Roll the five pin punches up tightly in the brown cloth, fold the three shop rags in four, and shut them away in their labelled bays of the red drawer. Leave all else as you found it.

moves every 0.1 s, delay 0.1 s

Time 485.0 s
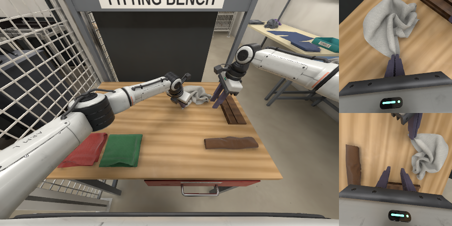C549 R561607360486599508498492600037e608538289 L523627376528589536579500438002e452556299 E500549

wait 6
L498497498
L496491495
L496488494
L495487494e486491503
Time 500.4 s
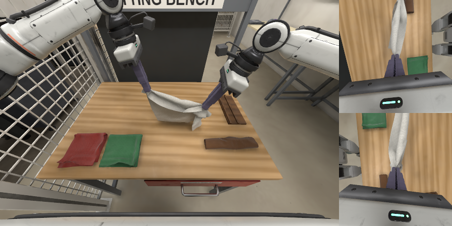C549 R538582331467594507524501597002e618531280 L480571343522598500500500400002e412528295 E500549

R499485482496513501500e506493493 L513491508504517499500
R498485481495514501500e505491493 L514492508504517499500
R498485481495514501500 L513492508504518499500
R498485481496514501500 L513492508505518499500
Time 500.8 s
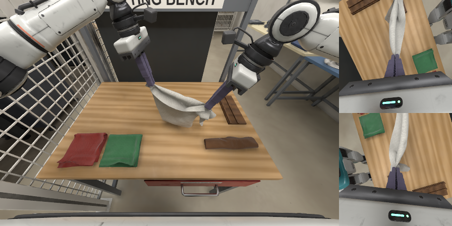C549 R537575323467594508544507590002e621527277 L484566347524597499474506404002e418526297 E500549

R498485481496514501500 L513491507505517499500
R498486481495514501500 L513491507504517499500
R498485482495514502500 L513492508504517499500
R498485482496514501500 L513492508504518499500
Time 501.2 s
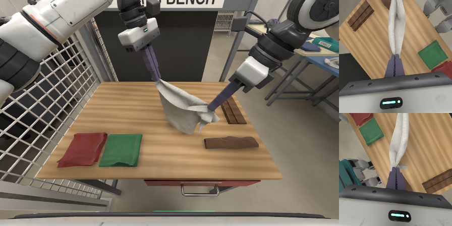C549 R537568315468594510562513577002e623524274 L490562350525597499449512415002e426523299 E500549

R498485481496514501500 L513491508505518499500
R498486481495514501500 L514492507505517498500
R497490484494513502500 L518495505506515498500
R495494487494512502500 L521497503507514498500e512495501
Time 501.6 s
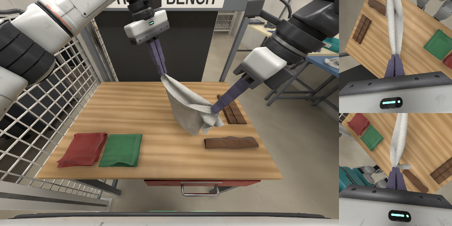C549 R536561306468594511577519561002e624520272 L496559353526596498428518433002e435521300 E500549

R495496487494512502500 L523497502508514498500e509495500
R494496487493512503500 L523497502508513498500
R494496488493512503500 L524498502508513498500
R495496488493512502500 L524498502507513498500
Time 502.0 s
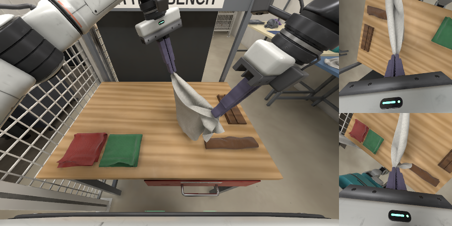C549 R534559300467594508586527543002e624518271 L506558354529596503416526452002e440520300 E500549

R494495487494511502500 L523498502507513498500
R494495487494511502500 L523497502508513498500
R495496488494512502500 L524497502508513498500
R495496488493512503500 L524498502508513498500
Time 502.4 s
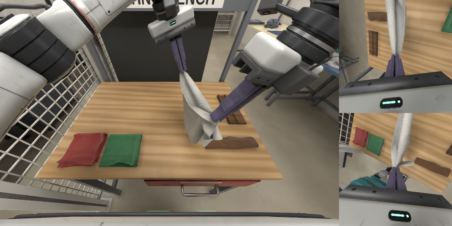C549 R531557295465594505591533524002e623517271 L516556355532594507409533473002e446520300 E500549

R494495487493512503500e501493495 L524498502508514498500
R494496488494511502500 L522498502507513498500
R497498493496507501500 L513498501504507498500
L504499501502502499500
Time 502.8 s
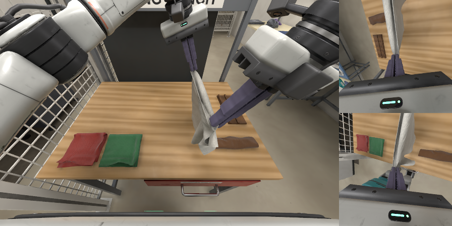C549 R529555289463593503593537504002e624514269 L527555356536593510407537496002e452519299 E500549

hold
hold
R500500499
hold
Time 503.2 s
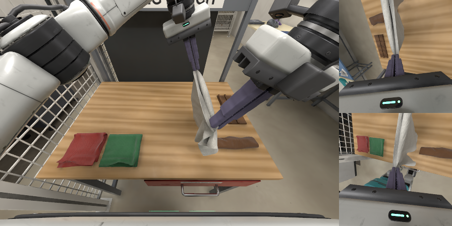C549 R529555289462593502593538501002e624514269 L528555356537592511407538499002e453520299 E500549

hold
hold
hold
hold
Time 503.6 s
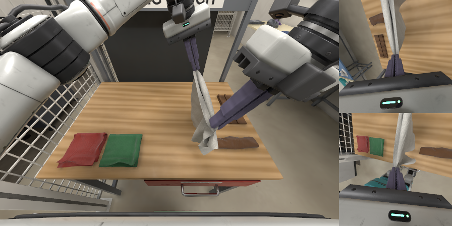C549 R529555289462593502593538501002e624514269 L528555356537592511407538499002e453520299 E500549

hold
hold
hold
hold
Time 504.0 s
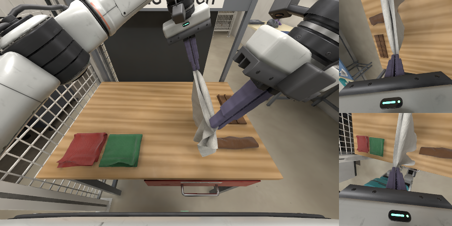C549 R529555289462593502593538501002e624514269 L528555356537592511407538499002e453520299 E500549

hold
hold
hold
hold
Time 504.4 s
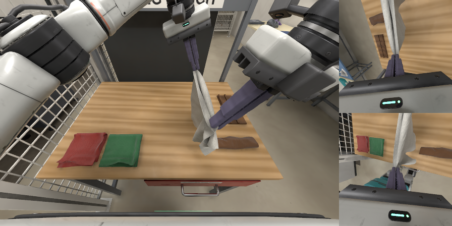C549 R529555289462593502593538501002e624514269 L528555356537592511407538499002e453520299 E500549

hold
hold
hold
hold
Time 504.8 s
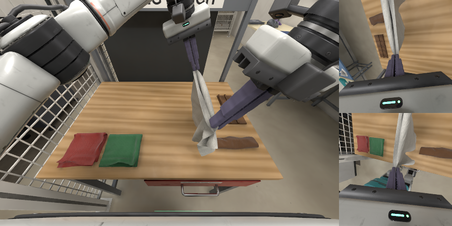C549 R529555289462593502593538501002e624514269 L528555356537592511407538499002e453520299 E500549

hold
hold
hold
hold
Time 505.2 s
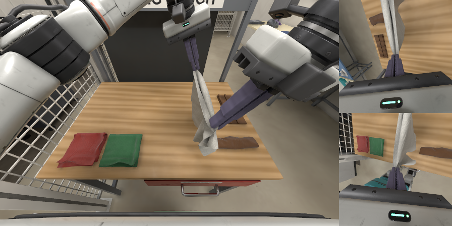C549 R529555289462593502593538501002e624514269 L528555356537592511407538499002e453520299 E500549

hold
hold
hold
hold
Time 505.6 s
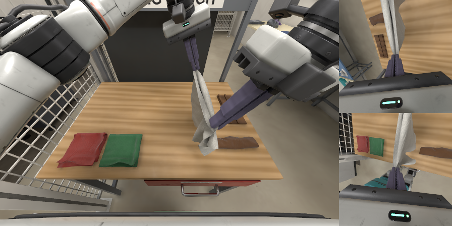C549 R529555289462593502593538501002e624514269 L528555356537592511407538499002e453520299 E500549

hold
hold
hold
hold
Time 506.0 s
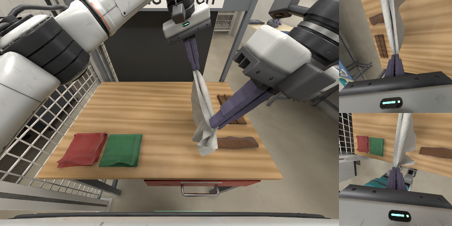C549 R529555289462593502593538501002e624514269 L528555356537592511407538499002e453520299 E500549

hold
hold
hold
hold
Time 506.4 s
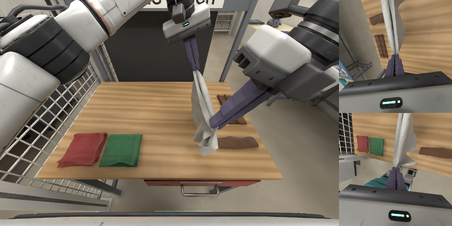C549 R529555289462593502593538501002e624514269 L528555356537592511407538499002e453520299 E500549

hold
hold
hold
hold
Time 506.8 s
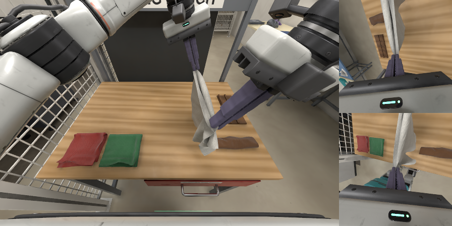C549 R529555289462593502593538501002e624514269 L528555356537592511407538499002e453520299 E500549

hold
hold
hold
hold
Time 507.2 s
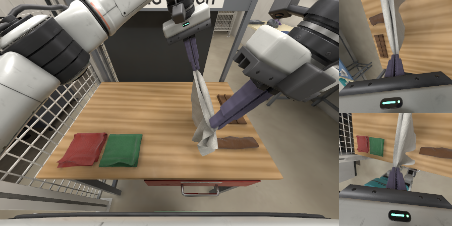C549 R529555289462593502593538501002e624514269 L528555356537592511407538499002e453520299 E500549

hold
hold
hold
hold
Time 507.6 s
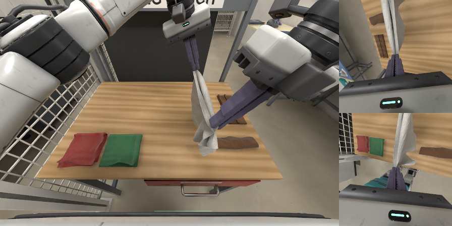C549 R529555289462593502593538501002e624514269 L528555356537592511407538499002e453520299 E500549

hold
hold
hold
R493503500500500499500 L493502500500500501500
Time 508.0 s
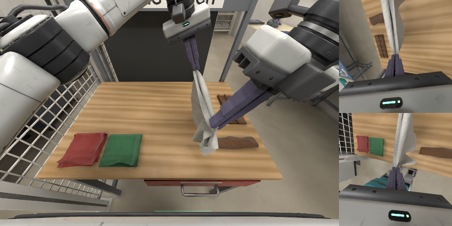C549 R529555289462593502593538501002e624514269 L528555356537592511407538499002e453520299 E500549

R486506500500500498500 L486503500500500502500
R483507500500500498500 L483504501500500502500
R484508500500500498500 L483505500500500502500
R483515499500500497500 L483509499500500503500e486501502
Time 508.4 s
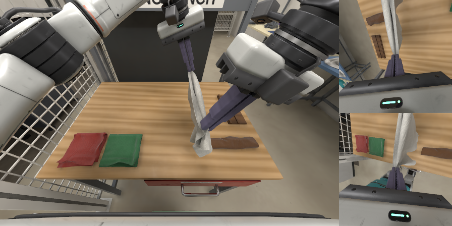C549 R523558289465594503594535501002e619512274 L522557356535593511406535498002e449521300 E500549

R482521500500500497500 L482512500499500503500
R481524500500500497500 L481514500499500503500
R481525500500500497500 L481515499499501503500
R481524499501500497500 L481514499499501503500
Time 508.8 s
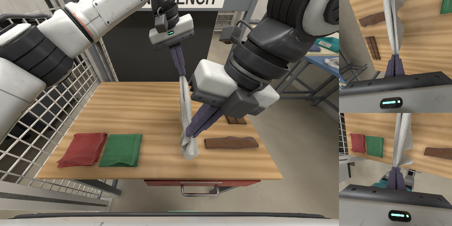C549 R515567289470595503595530501002e611511281 L514562356531595510405531498002e442522300 E500549

R481524500501500496500 L481513500499500503500
R480524500501500496500 L481514500500500503500
R480524500500500497500 L480515500500500503500
R481525500500500497500e471499514 L481514499499500503500
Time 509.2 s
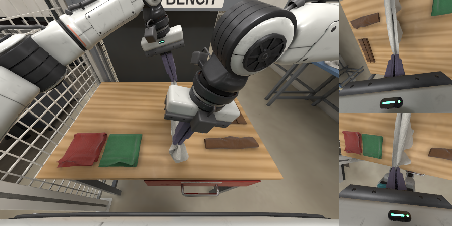C549 R506578289476597504597524502002e599510290 L505568356527596509404527498002e436526301 E500549

R481525500500501497500e470499513 L481514499499500504500
R481524500501501497500e469504513 L481514500499500504500
R482524500501500496500e469506512 L481514500499501503500
R483525500500500496500 L482516499500501503500
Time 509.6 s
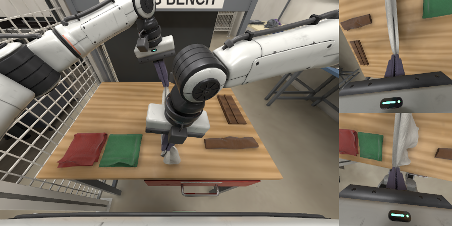C549 R498589289481598505598519501002e586511296 L497575355522597507402522498002e430529300 E500549

R485526500500500497500 L483519498500500502500
R487526500500500497500 L484519498499500502500
R487526500500500497500 L485519498499500502500
R486526500500500496500 L485519498500500503500e488504497
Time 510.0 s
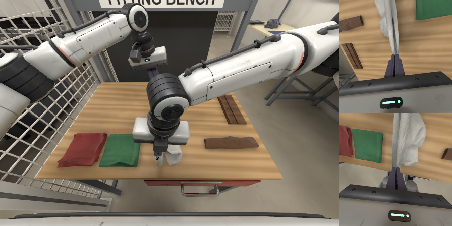C549 R491600289487599505599513501002e573515300 L489583354518598506402519498002e424533299 E500549

R486526500501500496500 L484520498500500503500
R486526500501500497500 L484519497499500502500
R487526500500500497500 L484520497499500502500
R487526500500500496500 L484519498499500502500
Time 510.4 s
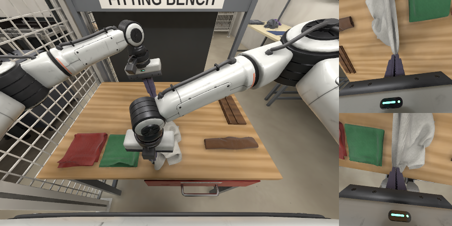C549 R485612289493600506600507501002e561521302 L482592353515599505401515498002e419536298 E500549

R486526500501500496500 L484519498499500502500
R486526500501500497500e474513498 L484519497500501503500
R488524500500500497500e477511497 L485518497
R493514500e487507498 L491511499500500501500
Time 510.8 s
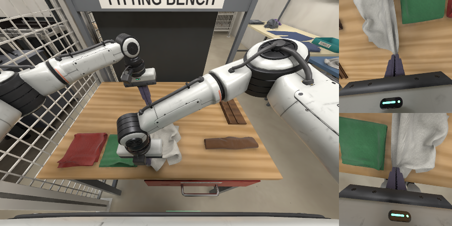C549 R479623289499600506600501502002e549527301 L475601351511599504401511499002e415540296 E500549

R497504500e495502499
Re499502500
hold
hold
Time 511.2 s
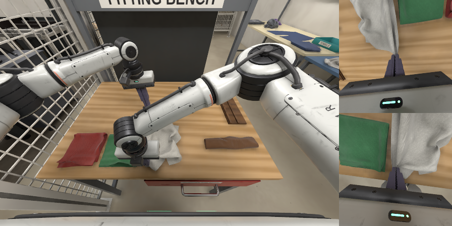C549 R478625289500600506600500501002e545529301 L474602351511599504401511498002e413542296 E500549

hold
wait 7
R504502501501500500500 L500500500499500501500
R508504503502500500500
R510504504502500500500 L500500500500500500500
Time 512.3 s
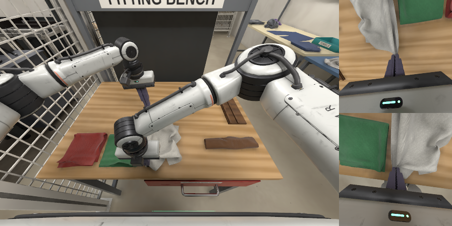C549 R479626289500600507600500502002e546529301 L474603351511599504401511498002e414541296 E500549

R509504503502500500500
R506503502
R504503501 L500500500
R502504500500500499500
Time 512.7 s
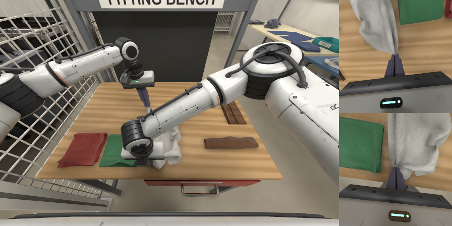C549 R482627290499600510600501502002e549529302 L474602351511599504401511498002e414542296 E500549

R501505500500500499510
R500504500500500499506
R498504500500500499513
R497504500
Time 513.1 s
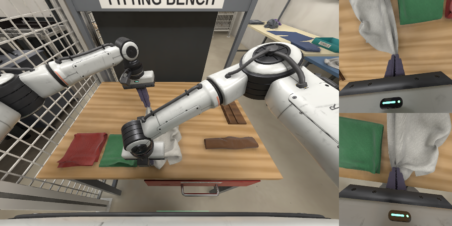C549 R482627291500599510600500502002e548529302 L474602351511599504401511498002e414542296 E500549

R496503499500500500520
R496502500
R496502500499501500508
R495502500
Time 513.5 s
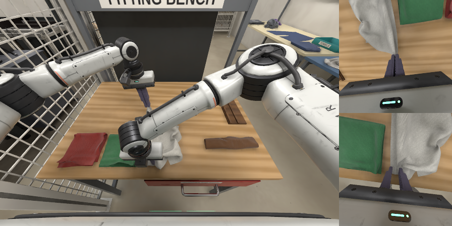C549 R481628291500599511600500502023e546529301 L474603351511599504401511498002e414542296 E500549

R495502500500500501507
R495502499
R496502499
R496502499
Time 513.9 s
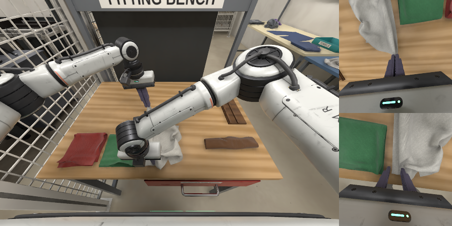C549 R479628291500599511600500501038e545530301 L474602351511599504401511498002e414542296 E500549

hold
L500500500
R499502500
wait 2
R499497500
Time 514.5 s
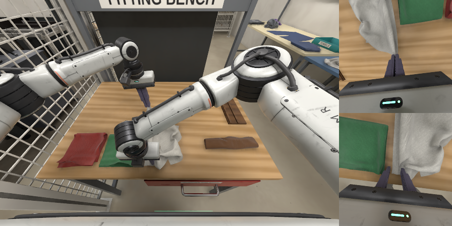C549 R478628290500599511600500501038e544530301 L474602351511599504401511498002e414541296 E500549

R499493500499500500487
R498495500499500499500
R498498501498500498475
R497499501498500497500
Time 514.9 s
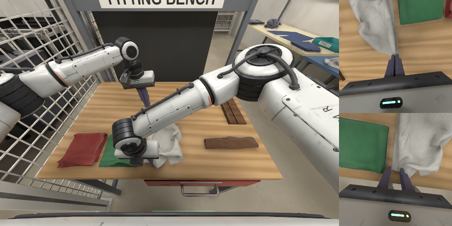C549 R478626290501600509600499501021e544530301 L474602351511599504401511498002e414541296 E500549

R497500501498500497487
R497500500498500497500
R498500500498500498500
R499502500499500499500
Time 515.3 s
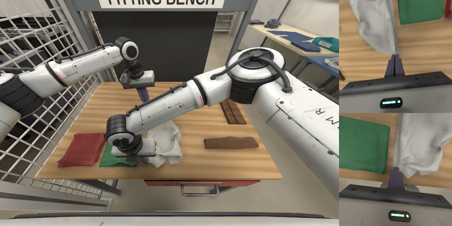C549 R477626291506600506600494501000e541531300 L474602351511599504401511498002e414541296 E500549

R500504500
R500504501
R500504500
R500504500
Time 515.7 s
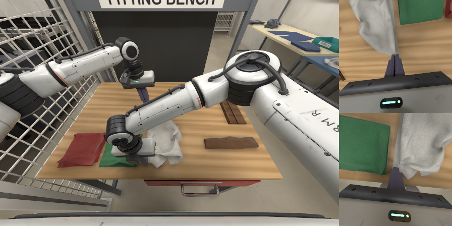C549 R477627291507600505600493501000e541532300 L474602351511599504401511498002e414541296 E500549

R500504500500500500510
R502502500500500500509
R504501500500500500516e503496501
R505501500500500501500
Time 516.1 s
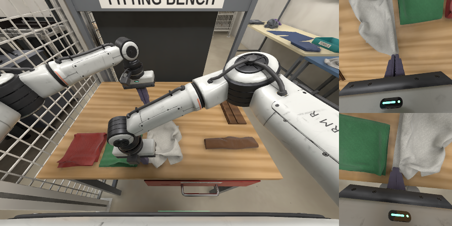C549 R477628291507600505600493501009e541533300 L474602351511599504401511498002e414542296 E500549

R505501500500500501516
R506501501
R506501501500500501528
R505501500
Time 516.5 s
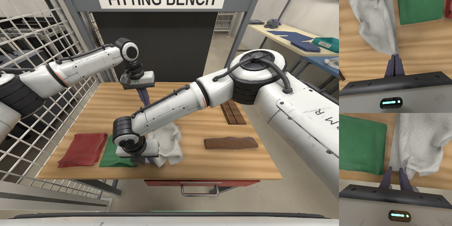C549 R479628291505600505600495501035e543532300 L474603351511599504401511498002e414542296 E500549

R506502500500500501511
R507501500
R508501500500500500511
R507501501
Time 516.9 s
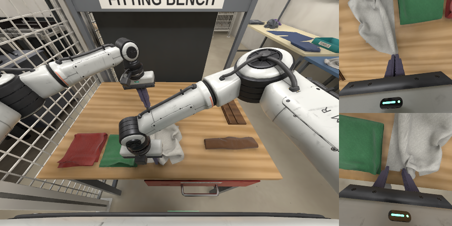C549 R482628291503600506600497502056e547531301 L474603351511599504401511498002e414542296 E500549

R507502501499500500511
R507501500
R507501500500500500511
R507501500
